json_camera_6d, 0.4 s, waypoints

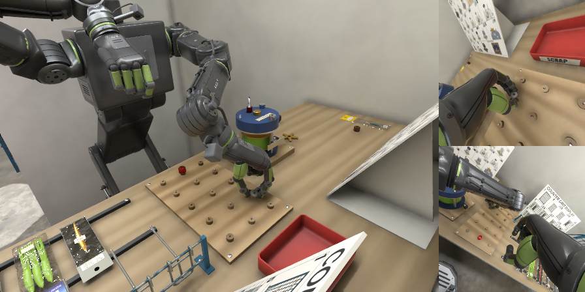R -178 -107 568, 6 87 50, 72 30 -62, 13, tips 18 27 106, 18 67 108, 6 43 74, -10 40 66, -22 39 60. L 78 105 581, 8 87 50, -99 12 -6, 11, tips 15 -34 123, 24 -60 125, 6 -59 125, -10 -40 63, -21 -39 57. Base. Camera 408, -7 -87 -49
{"right": {"position": [-0.178, -0.107, 0.568], "rotation": [0.690, -0.398, 0.604, 0.721, 0.304, -0.623], "gripper": 0.013, "thumb": [0.018, 0.027, 0.106], "index": [0.018, 0.067, 0.108], "middle": [0.006, 0.043, 0.074], "ring": [-0.010, 0.040, 0.066], "little": [-0.022, 0.039, 0.060]}, "left": {"position": [0.078, 0.105, 0.581], "rotation": [0.115, 0.486, -0.867, -0.991, 0.122, -0.062], "gripper": 0.011, "thumb": [0.015, -0.034, 0.123], "index": [0.024, -0.060, 0.125], "middle": [0.006, -0.059, 0.125], "ring": [-0.010, -0.040, 0.063], "little": [-0.021, -0.039, 0.057]}, "base": [0.000, 0.000, 0.000]}

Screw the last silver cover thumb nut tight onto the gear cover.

{"right": {"position": [-0.178, -0.106, 0.568], "rotation": [0.690, -0.397, 0.605, 0.721, 0.304, -0.623], "gripper": 0.014, "thumb": [0.018, 0.026, 0.106], "index": [0.017, 0.068, 0.108], "middle": [0.006, 0.044, 0.074], "ring": [-0.010, 0.040, 0.066], "little": [-0.021, 0.039, 0.059]}, "left": {"position": [0.077, 0.104, 0.575], "rotation": [0.092, 0.486, -0.869, -0.993, 0.109, -0.044], "gripper": 0.000, "thumb": [0.016, -0.039, 0.122], "index": [0.023, -0.056, 0.124], "middle": [0.006, -0.057, 0.124], "ring": [-0.010, -0.040, 0.059], "little": [-0.021, -0.039, 0.054]}, "base": [0.000, 0.000, 0.000]}
